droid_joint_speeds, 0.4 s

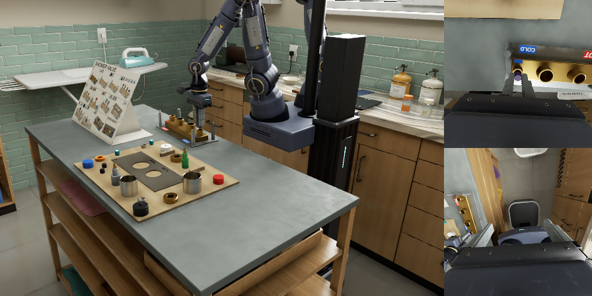R joints -50 31 0 74 -13 90 51, 371 70 346, 0 0 -100, 0 -100 0, 110. L joints 19 -2 -35 134 -24 33 50, 187 414 84, 0 0 -100, 100 -8 0, 16. Torso joints 561. Base. Camera -947 1272 563, 70 -60 -38, -65 -76 1

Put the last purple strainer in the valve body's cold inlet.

[0.00, 0.00, 0.00, 0.00, 0.00, 0.00, 0.00, 0.00, 0.00, 0.02, -0.01, 0.01, 0.01, -0.04, 0.00, 0.91, 0.000, 0.000, 0.000, 0.000]
